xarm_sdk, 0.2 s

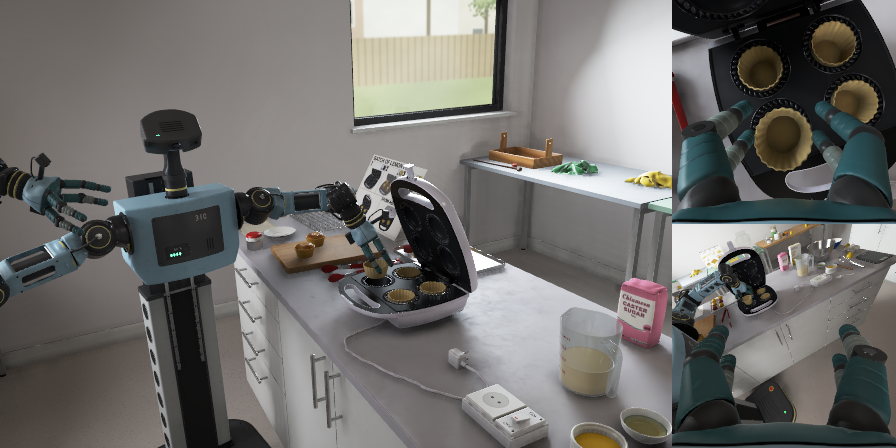R 318 -269 406, 45 79 -41, 79 -57 -22, 112, tips 19 -66 131, 19 66 131, -19 66 131, -19 -66 131. L 424 446 131, 23 42 -87, 87 -48 0, 64, tips 19 40 131, 19 -40 131, -19 -40 131, -19 40 131. Base. Camera 1547 -449 700, -79 53 -30, 56 82 -5
right.set_servo_cartesian([318.4, -268.8, 405.8, -152.1, -62.4, 29.4])
right.set_gripper_position(850)
right.move_thumb(18.6, -65.8, 131.2)
right.move_index(18.6, 65.7, 131.2)
right.move_middle(-18.6, 65.7, 131.2)
right.move_ring(-18.6, -65.7, 131.2)
left.set_servo_cartesian([423.6, 445.9, 131.4, -180.0, -29.0, 61.0])
left.set_gripper_position(487)
left.move_thumb(18.6, 40.2, 131.0)
left.move_index(18.6, -40.0, 131.1)
left.move_middle(-18.6, -40.3, 130.7)
left.move_ring(-18.6, 40.1, 131.0)
base.move(0.0, 0.0, 0.0)

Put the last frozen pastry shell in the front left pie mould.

right.set_servo_cartesian([318.1, -268.6, 406.0, -152.2, -62.5, 29.4])
left.set_servo_cartesian([425.6, 452.7, 108.4, -180.5, -29.1, 61.2])
left.set_gripper_position(488)
left.move_thumb(18.6, 40.3, 131.0)
left.move_index(18.6, -40.1, 131.2)
left.move_middle(-18.6, -37.4, 130.4)
left.move_ring(-18.6, 36.3, 130.7)
base.move(0.0, 0.1, 0.0)
